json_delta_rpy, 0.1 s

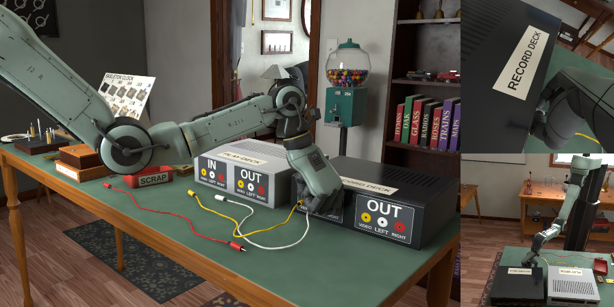R 726 213 32, -8 38 -92, 63 -69 -34, 0, tips 20 44 128, 25 67 131, 8 54 76, -13 52 68. Base. Camera 568 -685 405, -4 97 -26, 100 4 -1

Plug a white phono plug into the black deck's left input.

{"arm": {"position": {"x": -1.9, "y": -2.0, "z": -0.5}}}
